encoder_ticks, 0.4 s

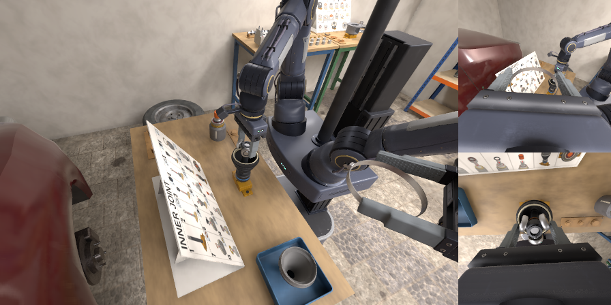R joints -61 39 -18 88 -3 69 38, 369 93 195, 1 0 -100, 15 -99 0, 63. L joints -47 -27 -78 79 37 94 -88, 328 435 438, 59 -79 -18, -80 -60 0, 92. Torso joints 405. Base. Camera 574 539 656, -22 -67 -71, -96 28 4
1358,2487,1839,3044,2010,2837,2475,63,1517,1746,1164,2944,2472,3114,1049,92,405,0,0,2048

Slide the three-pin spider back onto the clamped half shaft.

1363,2491,1842,3054,2015,2825,2472,78,1518,1746,1164,2944,2472,3114,1049,80,405,0,0,2048
